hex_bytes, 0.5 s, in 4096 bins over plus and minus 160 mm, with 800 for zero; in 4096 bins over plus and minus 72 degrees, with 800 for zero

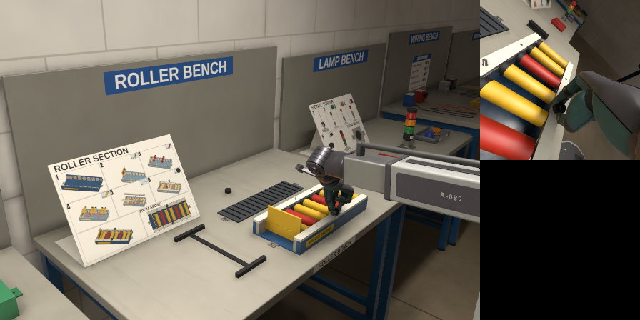R 308 634 1234, 0 100 0, 72 0 69, 13, tips 3 32 120, 24 55 121, 7 65 123, -8 28 64, -17 31 56. Base. Camera 704, 0 35 94, 100 -1 0

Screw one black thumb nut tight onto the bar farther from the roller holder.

7F68047FE7FC806803FE67426CF8B481886982B7F28B285580180080E800800800800800800
